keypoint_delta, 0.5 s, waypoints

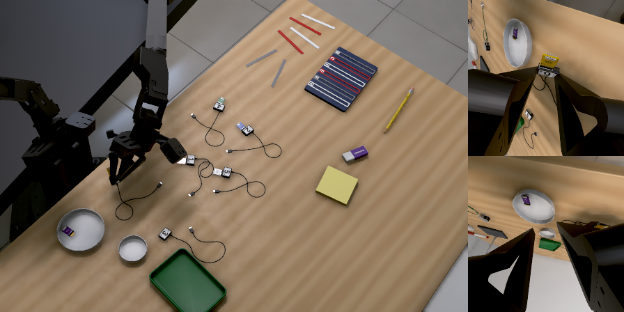R -255 1183 691, 35 81 -47, 37 34 87, 31. L -162 1236 727, -37 74 -57, 36 67 65, 24. Camera 1279, 6 84 54, 100 -7 0

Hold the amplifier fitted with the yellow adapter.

R498530573541436467535452450 L498501501497493493504506506
